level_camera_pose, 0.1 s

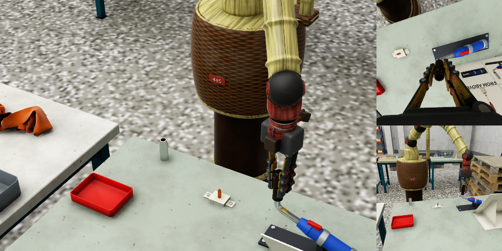R 193 1019 1180, 0 100 0, 72 0 -70, 25. Base. Camera 1209, -2 58 82, 100 3 0
R548755545500600500572500430025 B500500500

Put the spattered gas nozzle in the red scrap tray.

R548754545500600500572500431000
